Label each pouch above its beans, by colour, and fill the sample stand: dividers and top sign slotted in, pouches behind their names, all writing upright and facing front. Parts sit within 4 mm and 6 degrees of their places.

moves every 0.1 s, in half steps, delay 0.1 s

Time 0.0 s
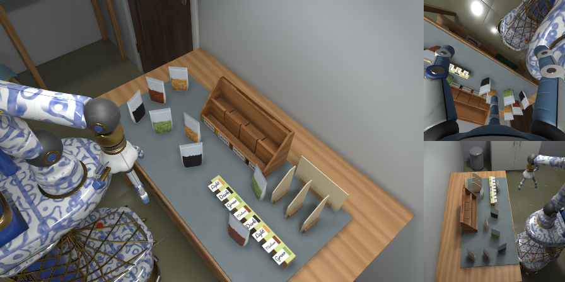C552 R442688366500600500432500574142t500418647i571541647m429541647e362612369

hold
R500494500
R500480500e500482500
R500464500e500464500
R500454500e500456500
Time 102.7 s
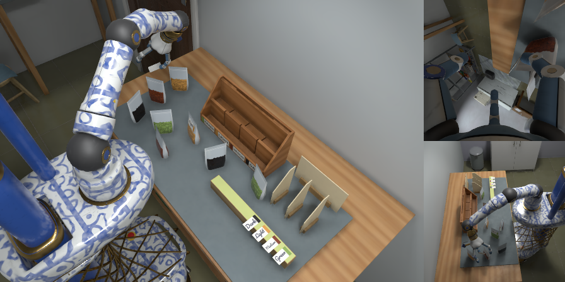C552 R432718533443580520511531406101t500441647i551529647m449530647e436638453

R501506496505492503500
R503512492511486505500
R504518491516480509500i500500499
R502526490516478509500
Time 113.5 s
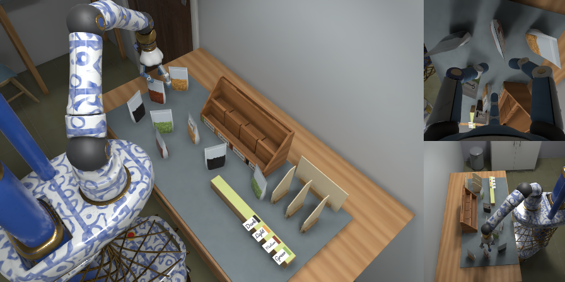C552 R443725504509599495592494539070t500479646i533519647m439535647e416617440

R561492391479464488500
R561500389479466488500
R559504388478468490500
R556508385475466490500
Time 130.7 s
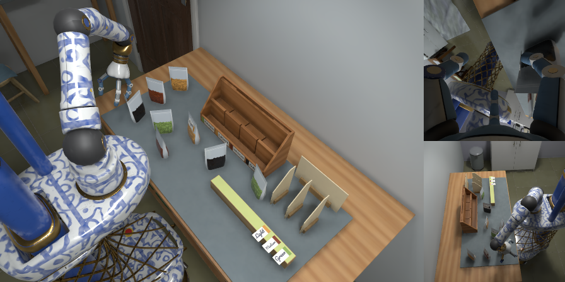C552 R398735491473586458595517474102t500441647i551530646m448530647e401631455

R519502504
R519502504
R519502501
R517502497
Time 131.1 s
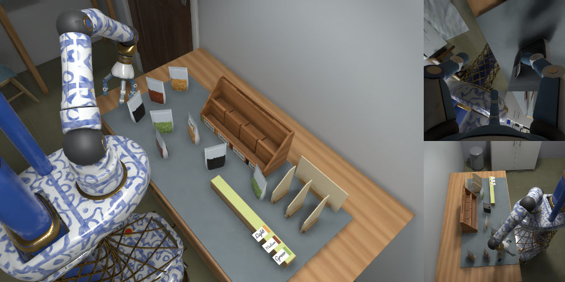C552 R403736492473587458595517474102t500441647i551530646m448530647e403632456

R516502494i500499501
R513502495
R509502497
R506500499i500499500
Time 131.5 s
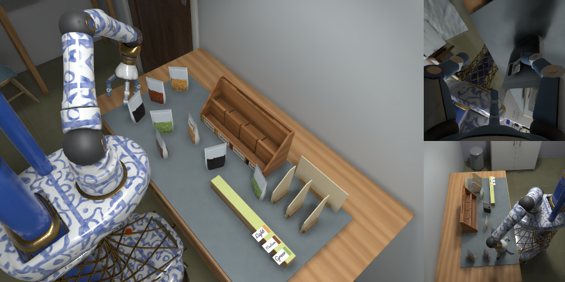C552 R406736491473587458595517474102t500441647i551529647m448530647e404632456

R504500498
R504500498500492500500
R505500496503484500500i500500499
R507502493504474498500
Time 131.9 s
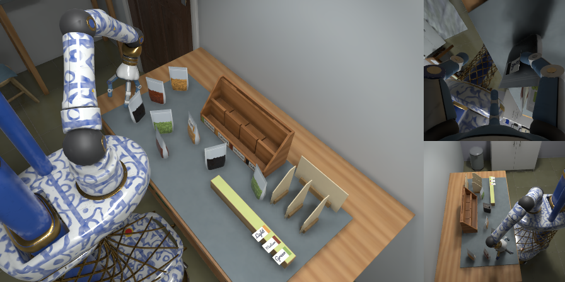C552 R407737490475587457596517478101t500441647i551529647m448530647e404632456

R509502491507468497500i501501499
R510502492507466497500
R513502492505464496500
R515502493506464495500
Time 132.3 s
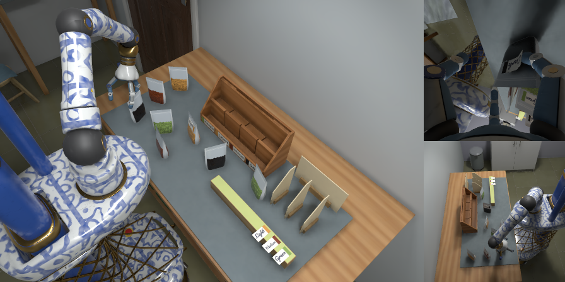C552 R409737489484589457599517499102t500441647i551529646m448530647e402630455

R515502493506464495500
R513502495507464497500
R512502496507464497500
R515502496506466495500i499501501
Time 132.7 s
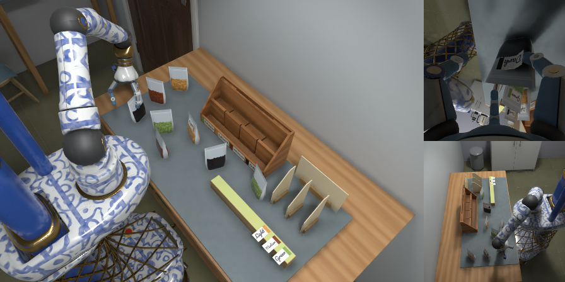C552 R413738488499591459596513526102t500441647i552529646m448530647e400628453

R515502496506466495500
R514502498507464497500
R516502499507464497500i499500500
R516502501505464496500
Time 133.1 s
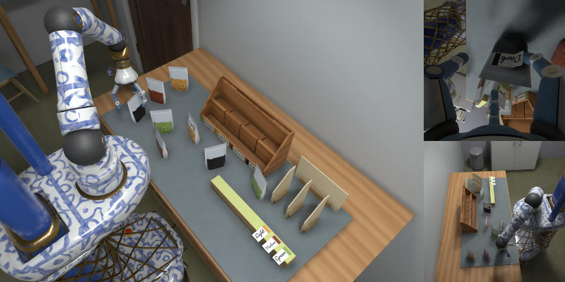C552 R417739487513593466584508554102t500442647i551530647m448530647e397625450

R516502501505464496500i500499500
R517502504506466495500i500499500
R517502507508466496500
R515502506507472497500
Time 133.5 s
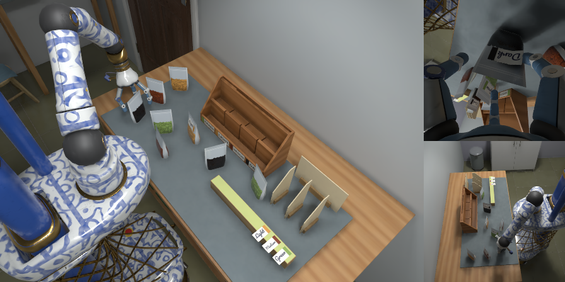C552 R421739488524594475566503575102t500442647i551530647m448530647e396622447

R511500505504478498500
hold
R502500501500496500500
hold
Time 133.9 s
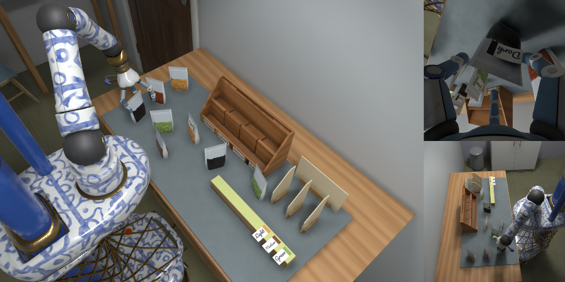C552 R423740489528594481556500583102t500442647i551529647m448530647e396621446

hold
hold
hold
R506500502504486498500
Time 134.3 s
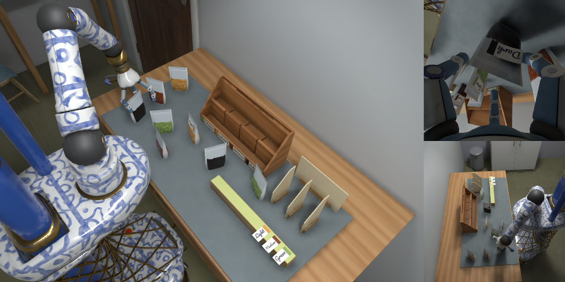C552 R423740489527594481555501583102t500442647i551529647m448530647e396621446

R512502504505472496500
R514500505505466496500
R513500506505466496500i501500500
R513500506507466497500i501500499
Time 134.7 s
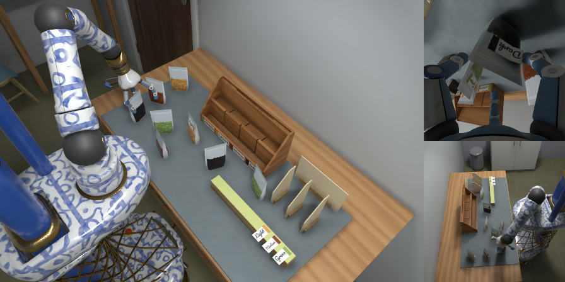C552 R425740491532594489540497591102t500442647i551529647m448530647e396620445

R513500506508466496500
R511502508506466495500
R510500510505466496500
R510500510505466496500
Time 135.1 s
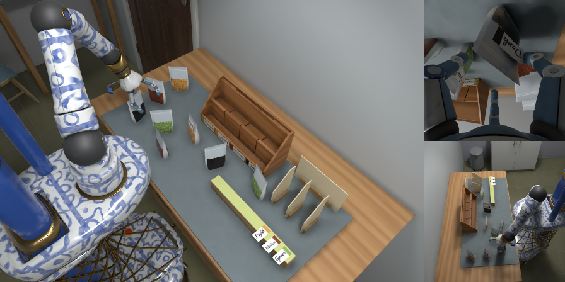C552 R428740493536593502516492598102t500441647i552529646m448530647e395618442

R510500510507466497500
R509500511507466497500
R509500511506466495500i500500501
R506498512506466495500
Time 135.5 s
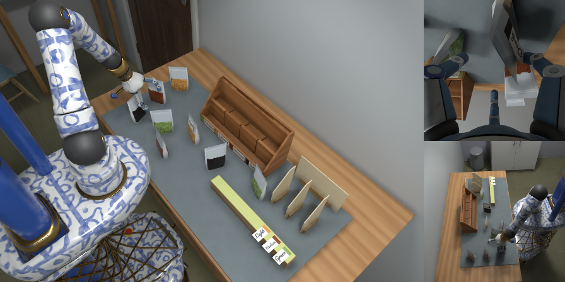C552 R430740495535592516489487599102t500441647i552529646m448530647e395616441

R504498512507466497500
R506498512507466497500i499500500
R504498512505468496500
R500500507504480498500
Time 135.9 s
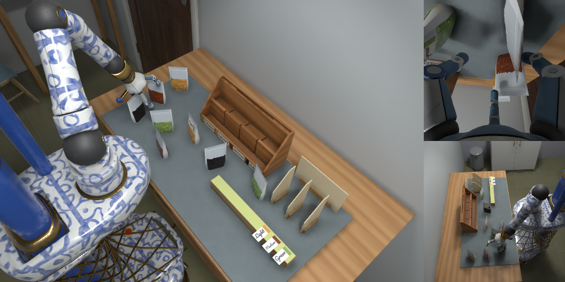C552 R432740499532590531461483590102t500442647i551529647m448530647e393615439

R500500503
hold
hold
R488498506498504503500t500502500i498499500m501499500
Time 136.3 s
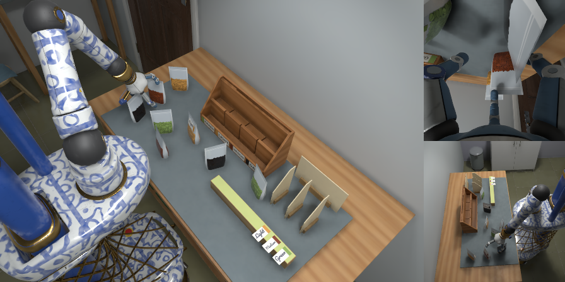C552 R432740500530589534455482588102t500442647i551529647m448530647e393616439

R479498510493506507500t500508500i493496500m506496500
R477504501487512515500t500511500i490494500m509494500
R476508488481518523500i490494500m510495500
R475510480477524530500t500506500i490494500m510495500
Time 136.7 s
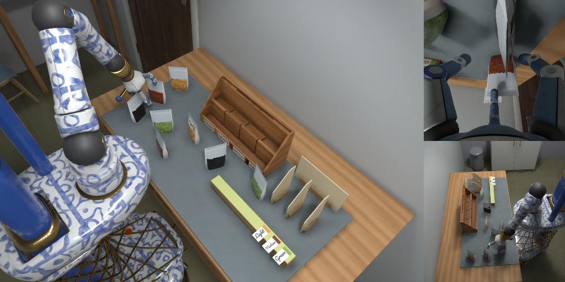C552 R428740500527592527461485591090t500448647i546526647m453527647e401614440

R471510475475526536500t500504500i490494500m510494500
R474510477477524533500t500508500i490494500m510494500
R480508483482518526500t500512500i490494500m511494500
R485506490487512518500t500512500i489494500m511494500
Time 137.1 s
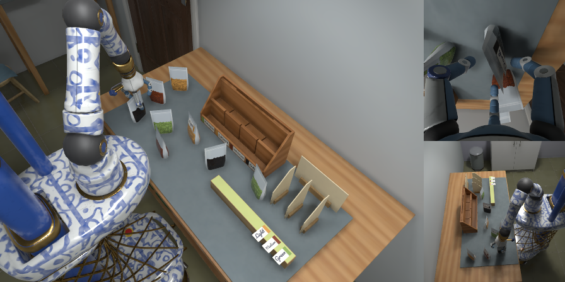C552 R421743495506600506482495598064t500457647i533519647m466520647e421616442

R493504493492508511500t500513500i489494500m511493500
R496502495t500513500i489494500m511493500
R498500499499500502500t500513500i490494500m511493500
Rt500511500i495497500m506497500
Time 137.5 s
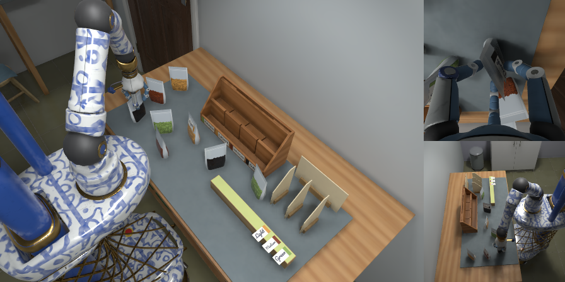C552 R419744493500600501487499599038t500471647i522513647m477513647e424617443

Rt500506500i496498500m505497500
Rt500503499i495498498m505497498
Rt500506497i489494495m511494495
Rt500510495i486492492m514492492
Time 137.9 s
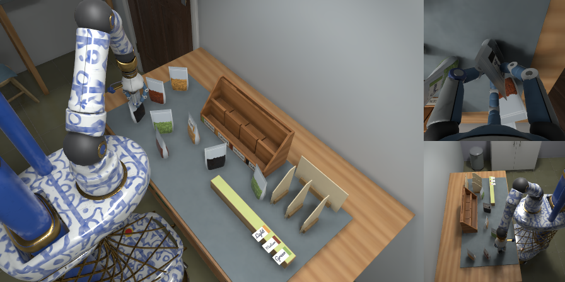C552 R419744493499600501487499599021t500481647i516509647m484508647e424617443

Rt500507496i489493494m511495494
Rm509498496
Rt500504498i490493495m507501498
Ri488492494m508501498
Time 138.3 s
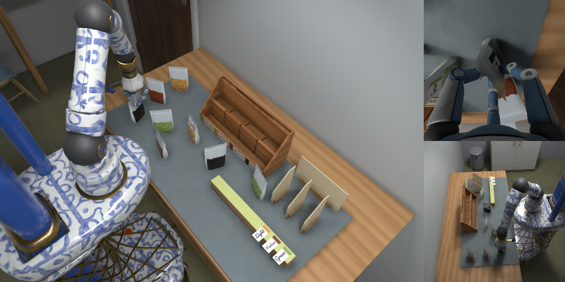C552 R419744493499600501487499599013t500485644i515509646m488503644e424617443

Rt500506498i486491493m510501497
Rm509501497
Rt500505498i488492494m508502497
Rt500503499i491494496m505501498
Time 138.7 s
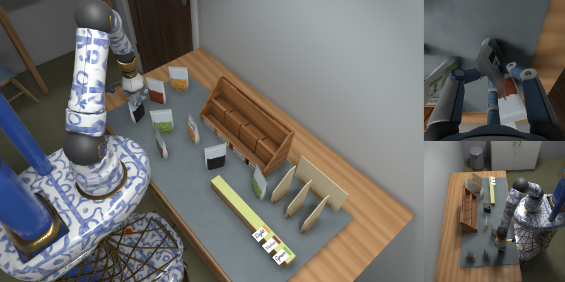C552 R419743493499600501487499599013t500486645i515509646m489503644e424617443

Rt500501500i497498499m502501500
Rt500499500i501500500m499500500
Rt500499500i501500500m499501500
Rt500498500i501501500m498501500
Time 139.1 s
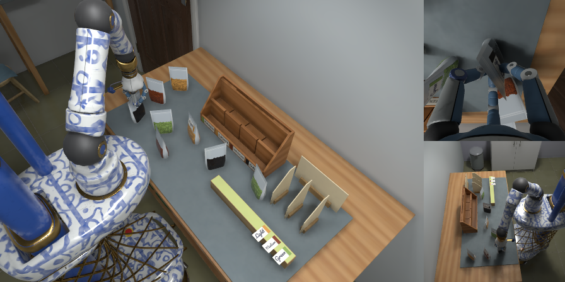C552 R419744493499600501487499599015t500485645i516509647m488503645e424617443

Rt500497499i502501499m497502500
Rt500493500i505503499m493505501
Rt500491501i506504500m491507502
Rm492507502
Ri502501500m495506501
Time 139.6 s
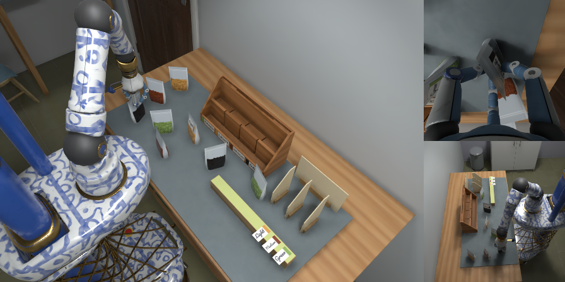C552 R419744493499600501487499599027t500478645i520512646m482507645e424617443

Rt500498501i501500500
hold
hold
hold
R503478500t500501500i499500500m501500500
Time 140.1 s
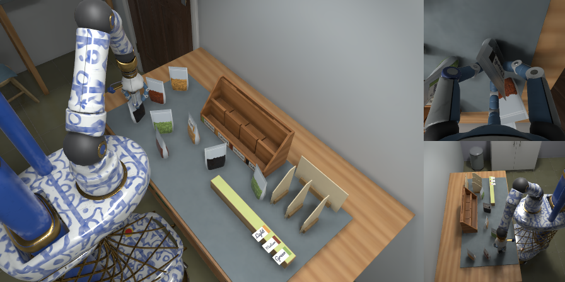C552 R419744493499600501487499599036t500473647i523513646m477513646e424617443

R503454500t500507498i492495497m508496497
R502440497500502500500t500502500i498499500m501500500
R503440502t500505498i494496498m506497498
R515452520500504500500t500511496i487492494m513492494
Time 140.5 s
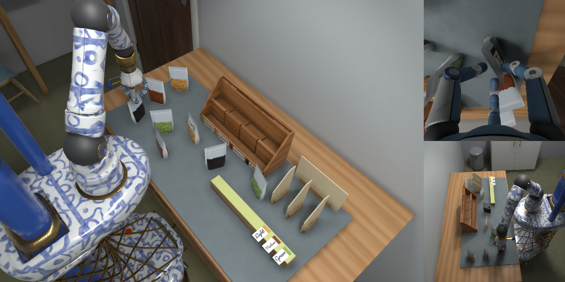C552 R420734493499600501488499599028t500477646i519511645m481511645e423611436

R529466539500508500500t500501500i498499500m501499500e504504505
R551474563500510500500t500496502i505503502m495503502e513520524
R567480579500512500500m491505504
R579486589500512500500
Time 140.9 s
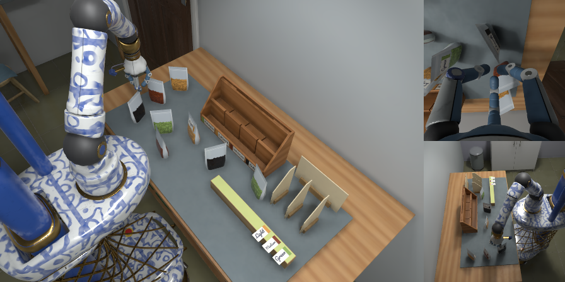C552 R428726504499600501494499600023t500479646i516509645m483510645e427615440

R584490593500512500500m498501501
R586494594500514500500
R584498593501514498500
R576508583501512498500
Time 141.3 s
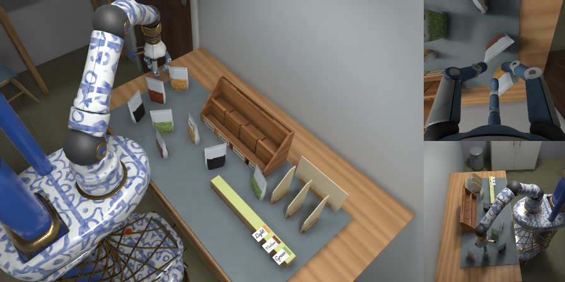C552 R446724524499600500504500600030t500476647i520511646m480512646e434631452

R567514571501510498500
R549518552501506498500
R528518529502504497500
R512512514
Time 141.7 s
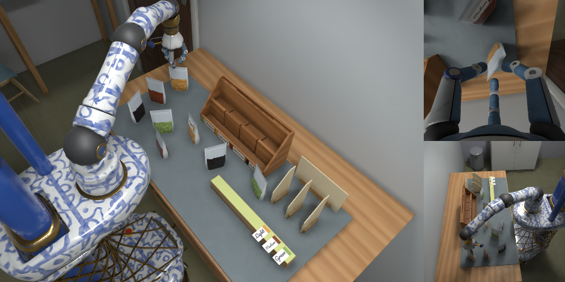C552 R459727537499600499510501599031t500476647i520511646m480512646e438649461

R504504505501500498500
hold
hold
hold
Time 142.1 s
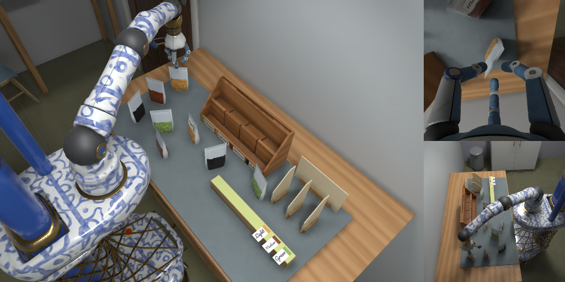C552 R460728538500600500510500599031t500476647i520511646m480512646e438651461

hold
R499514502t500503500i498499500m502499500
R499530502t500505500i497498500m504498500
R500536500
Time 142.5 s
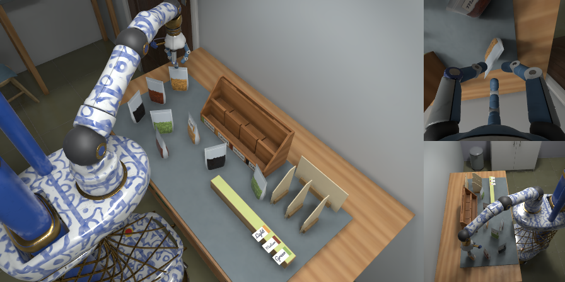C552 R459730538500600500510500599029t500478647i520511646m480511646e438652462

R501530498t500505500i496498500m504498500
R500518497t500505500m504498500
Rt500505500i496498500m504498500
Rt500505500i496498500m504498500
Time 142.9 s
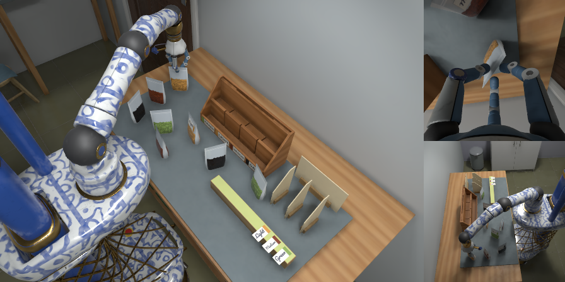C552 R459736538500600500511500599018t500484647i516509646m485509646e439653462

Rt500505500m504498500
Rt500505500i496498500m504498500
Rt500505500i496498500m504497500
Rt500505500m504497500
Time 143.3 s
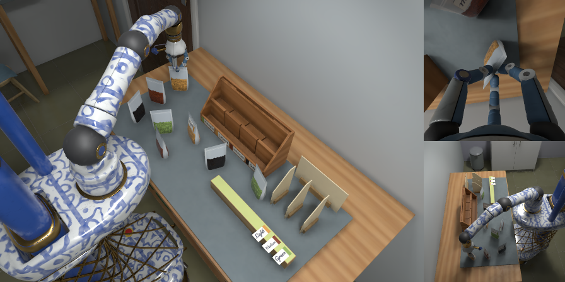C552 R459736538500600500510500599009t500489647i513507646m489507647e439653462

Rt500500499i496497500m500499500
Rt500499499i496497500
R500500500499500502500i495497500
Rt500502499i499499499m502499499
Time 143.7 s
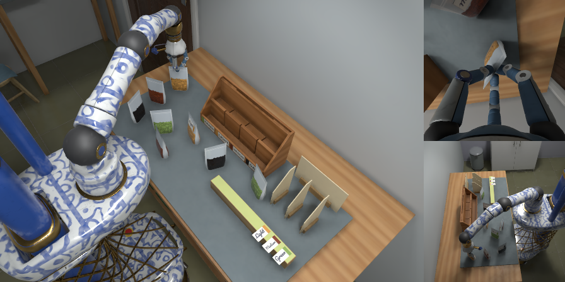C552 R459735538500600500510500599006t500489647i509506647m490506647e439653462

Rt500507497i495497496m507496496
Rt500511495i491494493m512493493
Rt500512494i488492492m513491492
Rm510492493
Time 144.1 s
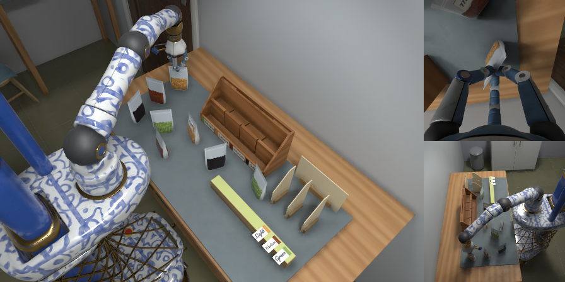C552 R459735538499600499510501599001t500491646i506505646m493505645e439654462

Rm509492494
Ri490492493
Ri491492493
hold
hold
